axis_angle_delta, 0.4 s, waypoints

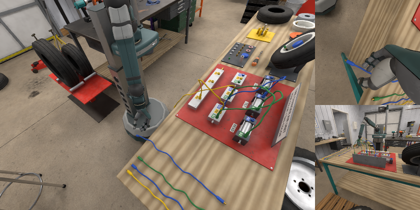R 425 -376 878, -2 -75 -67, 49 57 -65, 27, tips 15 26 124, 24 68 125, 6 68 125. Base. Camera 806 -578 1570, -45 44 -78, 77 63 -8

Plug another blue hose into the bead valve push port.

position: -0.8 0.3 -6.4; rotation: -0.38 -0.75 -0.54 7.3; thumb: 0.0 0.1 0.0; index: 0.0 0.0 0.0; middle: 0.0 0.0 0.0
base: 0.0 0.0 0.0
